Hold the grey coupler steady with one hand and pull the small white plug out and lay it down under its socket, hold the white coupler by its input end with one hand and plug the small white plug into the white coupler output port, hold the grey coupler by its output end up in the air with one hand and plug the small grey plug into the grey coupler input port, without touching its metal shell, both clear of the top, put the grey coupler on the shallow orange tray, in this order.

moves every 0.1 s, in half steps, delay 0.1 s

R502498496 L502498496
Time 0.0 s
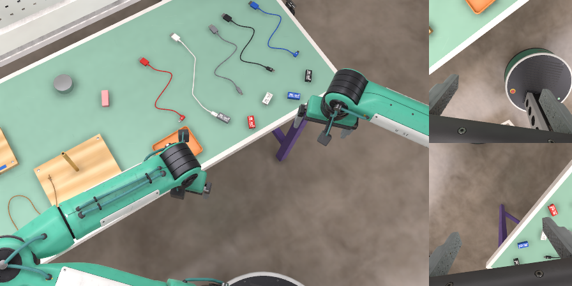C570 R571764356501600500403501522110e650703307 L484779319499600500597501477110e410709266

L501498498
L500500500
L498502504501502498500
L496504507500504496500e493518496
L495506511501506494500e493528496
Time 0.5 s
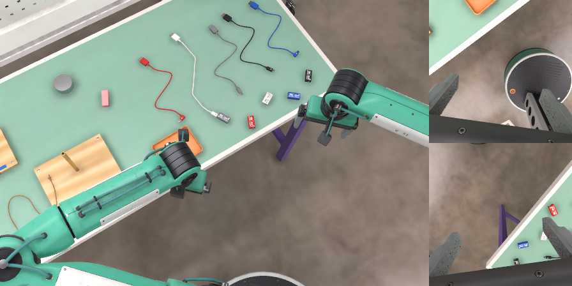C570 R571764356501600500403501522110e650703307 L484779319500600500597500477110e409710266

L495510515499508493500e491532500
L495514520500510491500e494538504
L495518524501514489500e492548503
L496520527502516487500e494552504
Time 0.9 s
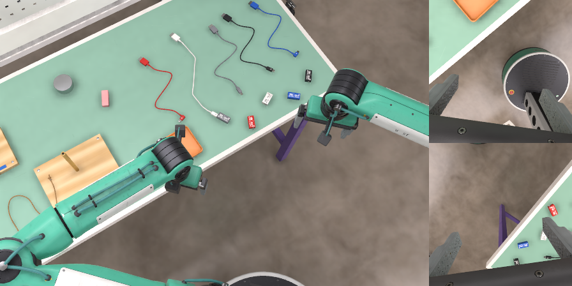C570 R571764356501600500403501522110e650703307 L483781323506600499596494471110e408715265

L498524530502518487500e494558508
L501530534502520487500e498564517
L506534537502524487500
L512538539504528488500
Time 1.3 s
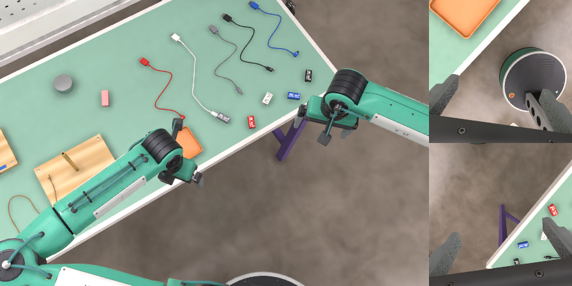C570 R571764355501600500403501522110e650703307 L482787330515599498590485459110e407726267

Re496504503 L517540542505532489500e511564537
L522544545505534489500e514560543
L530544551508540488500e522556554
L538546550507542490500e527554558
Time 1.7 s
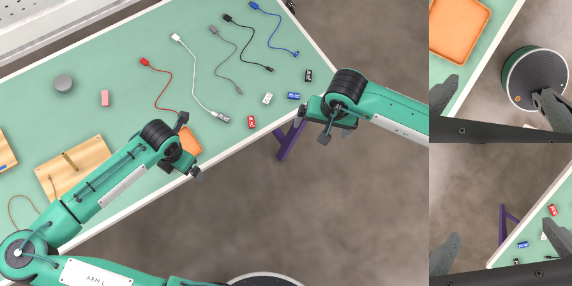C570 R571764355501600500403501522110e650703307 L485795339523597496577479440110e409738273

L540542549508542493500e531542563
L544540551509544496500e536536567
L544536551512546499500e542524572
L544532551511548501500e544512573
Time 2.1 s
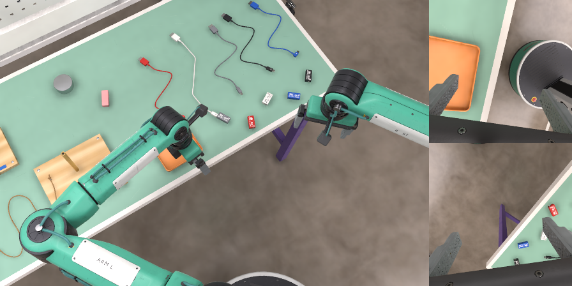C570 R571764356501600500403501522110e650703307 L493805351528596493553478418110e415748286

L543526553512548504500e547502575
L539520555513548506500e552496575
L535514555513548509500e552486571
L530508553514546512500e552480566
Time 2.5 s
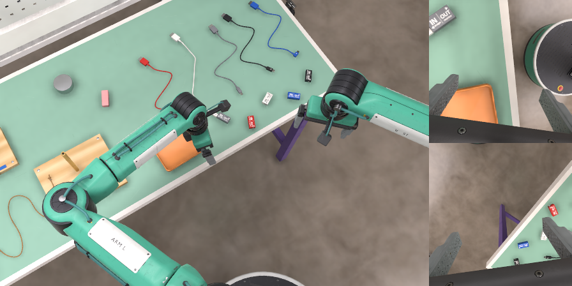C570 R571764356501600500403501522110e650703307 L502812363523597491521486403110e424748301

L522502554515544514500e550470561
L516496553514542516500e550466556
L511488555512540517500e548458551
L505484552512536517500e548462546
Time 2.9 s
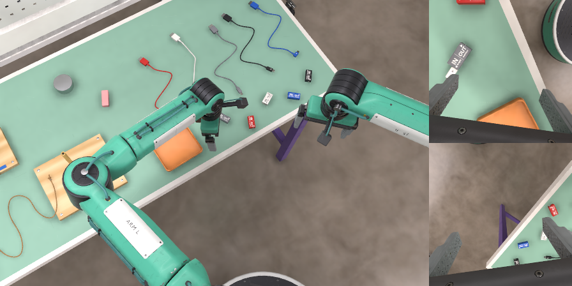C570 R571764356501600500403501522110e650703307 L507813375511599494489496401110e434742314

Re496504503 L500480549512532517500e542460537
L496478545510530516500e538460532
L493476541510526516500e538462528
L493474537508520515500e533466523
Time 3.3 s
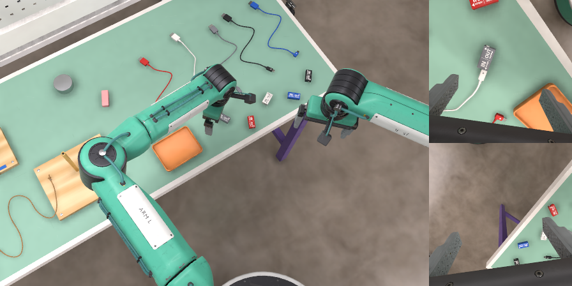C570 R571764356501600500403501522110e650703307 L507810386499600500464500407110e443734322

L494476530506516514500e529474519
L493478523505514512500e521480512
L496484513504510506500e517484511
L498488508503506504500e511488505
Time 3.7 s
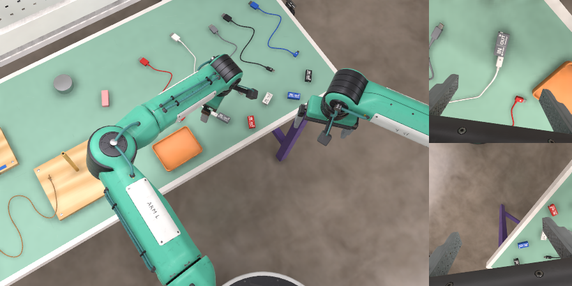C570 R571764356501600500403501522110e650703307 L505806393490599505452500412110e447727325

hold
L501498498
hold
hold
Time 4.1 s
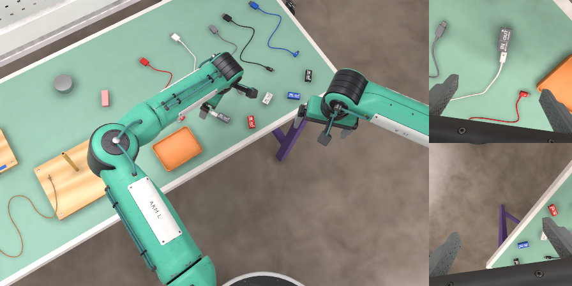C570 R571764356501600500403501522110e650704307 L505805394488599507450500413110e448725325

hold
hold
L502496496
L503494495
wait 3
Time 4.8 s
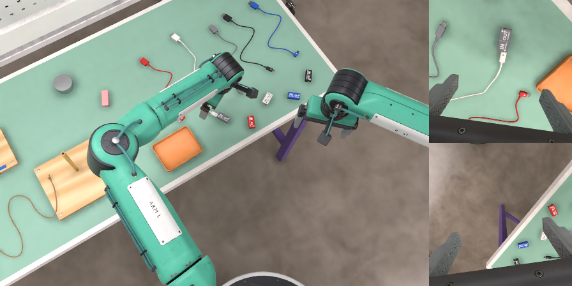C570 R571764356501600500403501522110e650704307 L505804394488599507450500413110e448725325

R478522509496522512460 L501502498500500500460
R454546522490542524460 L502508496500500500460
R443558530488552530460 L501512498502500501460
R442556531488552530468e480554517 L501510498502500501460
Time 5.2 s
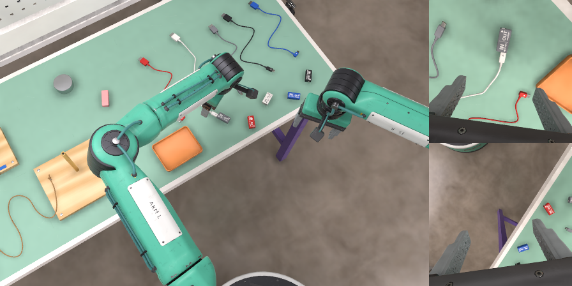C570 R568767357495600498405496532084e649708308 L505805394488599507450500413091e448726325

R443552530489552530500e480556517 L502508496500500500471
R444552528489552530500e487564513 L502508496
R441554529488554532500e485568513 L502510496
R444552532489552530500e481562511 L501508498
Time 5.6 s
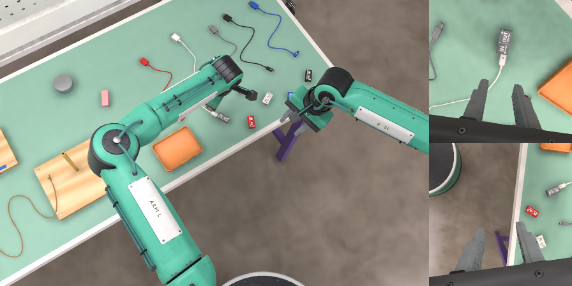C570 R553781364470595495430482569041e645720312 L505808394488599507450500413033e449727326

R443554534488554530500e481558506 L501508498
R444552532489554530500e481560506 L501508498e508506506
R445552533489552530500e480562504 L502508496e508510506
R446552536489552530500 L502508496e510506507
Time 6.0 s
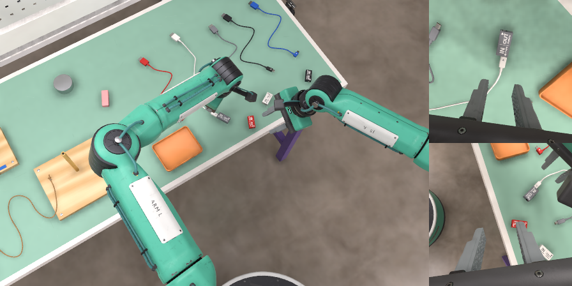C570 R541792372450587502466478592041e642732313 L505810394488599507450500413033e449728326

R446554536489554530500 L500510496e508510506
R446550536489554530500 L501508498
R446552536489554530500 L500510496
R446550536489552530500 L501508498501500503500
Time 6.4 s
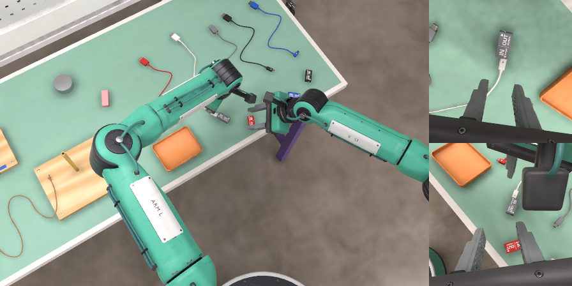C570 R529804379436575517508484598041e637743313 L505813394488599507450500413033e449729326

R448550537490554529500 L501508498
R454548533491550527500 L502508496
R471528519495532520500 L502504496
hold
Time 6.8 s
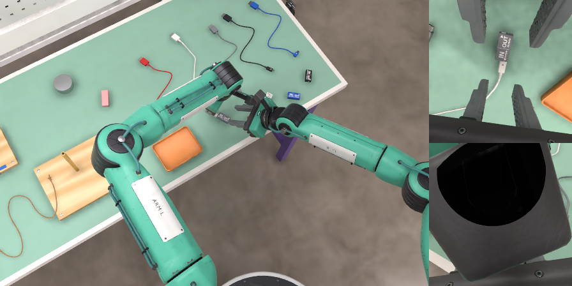C570 R518815387432564536545498589041e626750313 L505815394487599507450500413033e450730327

R503496499
hold
R499500497 L501502498
R492520498501500498500 L504526496501500498500
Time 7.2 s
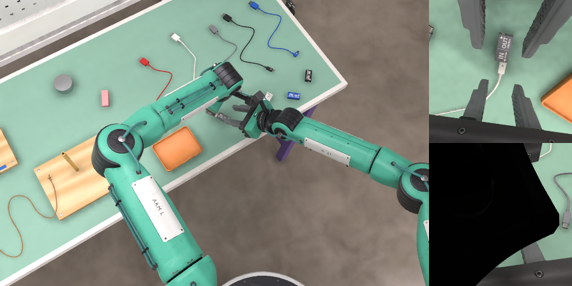C570 R517816388431561539550500587041e625750313 L505815394487599507450500413033e450730327

R489542499 L510548494499500497500
R489544499 L507548495
R496532500 L504532497
R497516496 L504514497
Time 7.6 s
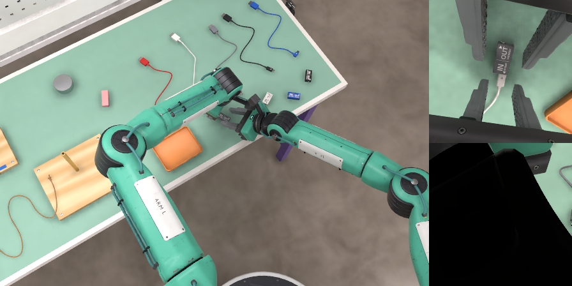C570 R515824389432562539550500587041e621757311 L506823393488599506450500413033e451734328

R500506496 L502504496
hold
L501498498
R502496496500500500460 L502498496500500500467
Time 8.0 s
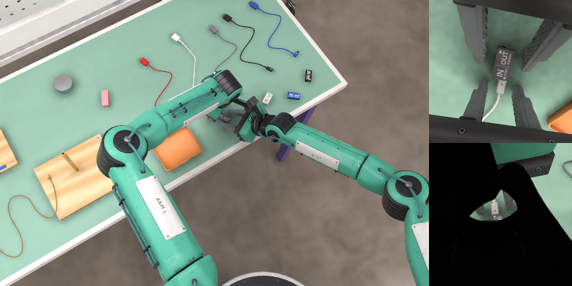C570 R514826389432562539550500587041e619759311 L506826393488599507450500413033e452735328

R502496496500500500460 L502498496
R502496496500500500460
R502496496500500500480
hold
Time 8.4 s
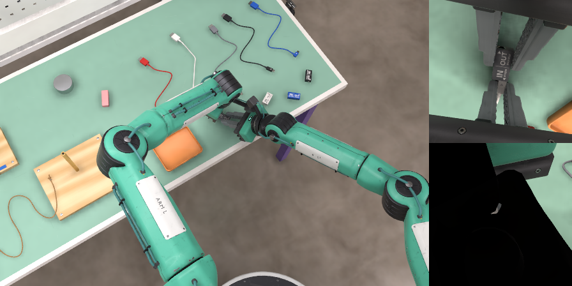C570 R514826389432562539549500587019e619759311 L506826393489599507450500413010e452735328

hold
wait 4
R503494495
R504494493
hold
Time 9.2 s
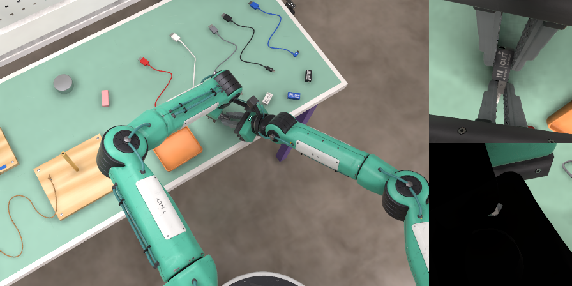C570 R514826389432562539550500587019e619759311 L506826393489599506450500413010e452735328

hold
R503494495
L495498502
L489498504
L486500506502500501500
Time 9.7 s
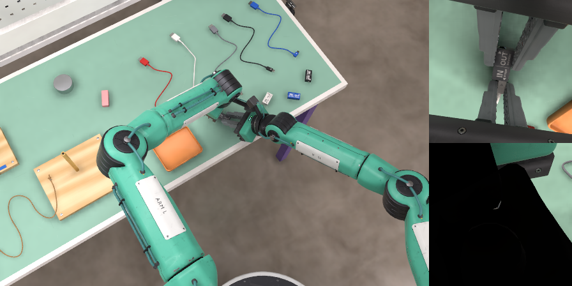C570 R514826389432562539550500587019e619759311 L506826393489599506450500413010e452735328

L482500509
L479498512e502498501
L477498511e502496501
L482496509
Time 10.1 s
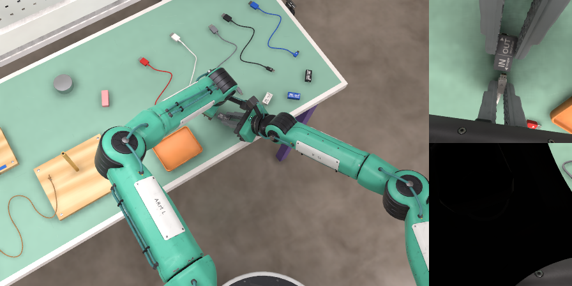C570 R515826389432562539550500587019e619759311 L503826395489599507450500413010e451735327

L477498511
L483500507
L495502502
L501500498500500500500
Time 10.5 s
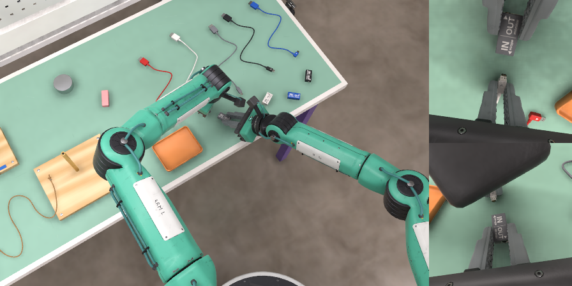C570 R515826389432562539549500587019e620759311 L499826397489599507450500413010e450735327

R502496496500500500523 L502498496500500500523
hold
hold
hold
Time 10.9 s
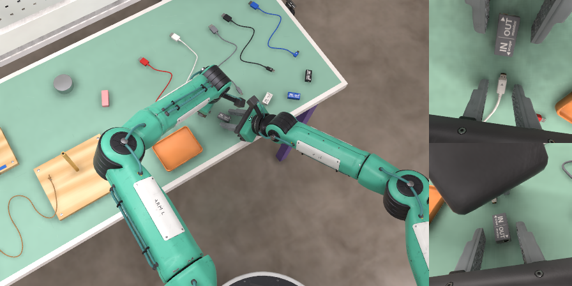C570 R515826389432562539549500587042e620759311 L499826397489599507450500413033e450735327

hold
hold
hold
R515468496500508500500 L503490499496498494500
R529446496499516497500 L503486499494498490500
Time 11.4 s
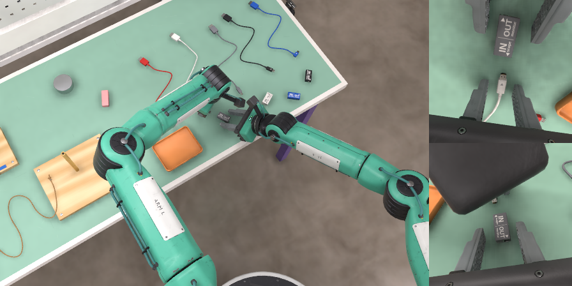C570 R514826389432562539549500587042e620759311 L499826397489599507450500413033e450735327

R535452502499522497500 L502486496494498490500
R529478505496526498500e480424508 L503488495496498491500
R527490509496530498500e486460502 L499490497497498492500
R532494512495534497511e506502501 L499490497497500492500
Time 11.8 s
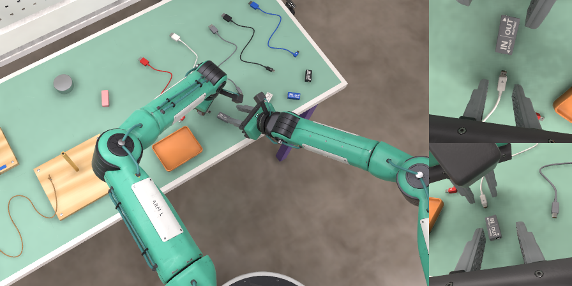C570 R521818390439564547561500579042e620738314 L499824397496600502451500413033e449735326

R546496516495542497500e517526502 L501488498496498491500
R555498523495552497500e512528499 L504484497493498487500
R555498525495556497500e497516496 L502482496493498487500
R555498525493558496500 L500484496494498486500
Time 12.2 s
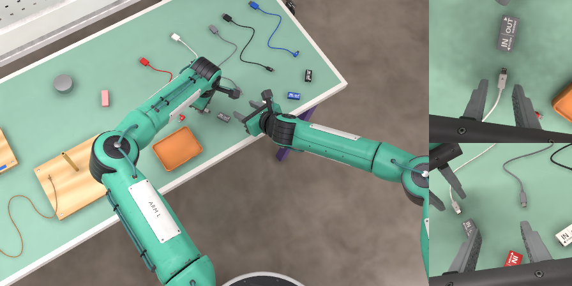C570 R529818394457567561582501557053e623740314 L499822397503600499452500412033e447736325

R554500522493556496500 L501484498494498486500
R556500521493556496500 L501484498493498487500
R557500520493558496500 L502482496493498487500
R554498518493552496500 L502484496493498487500
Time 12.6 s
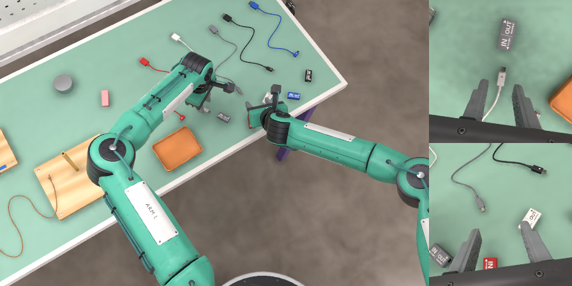C570 R540818400485571569598501520053e620742314 L499819397513599494454501411033e446737324

R530498508496530498500
R513498502498512499500 L501494498499500497500
hold
hold
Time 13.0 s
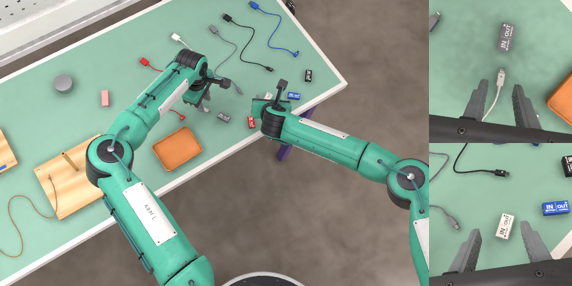C570 R547818403504573568600500495053e615743313 L499817397519598491454500411033e445737323

R500498496
hold
R499498497
R499500497
hold
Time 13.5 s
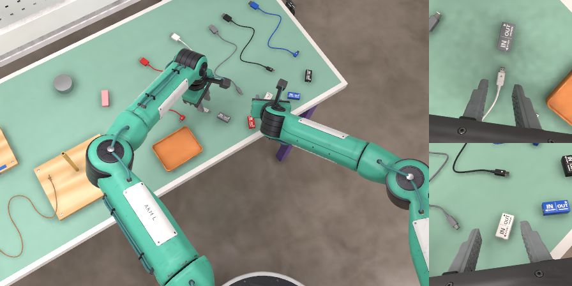C570 R547818403504573568600500495053e615744313 L499817397519598491454500411033e445737323

hold
R503500499501502498500 L502500496
R504516504501508498500 L503520495
R505532507500514500500 L503538495499500497500
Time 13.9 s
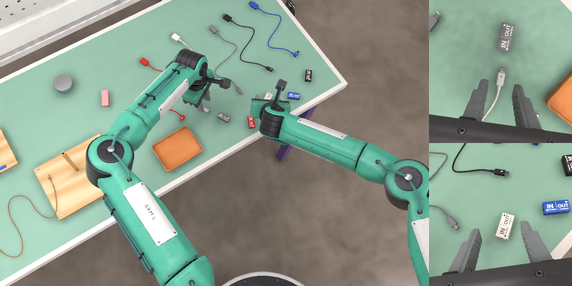C570 R547819404505573568600499494053e614744313 L499818397519598491454500411033e445737323

R504534506500512500500 L502540496e515518510
R503524504 L504528497500500500500
R502512501 L504514496
R504504497 L503504495
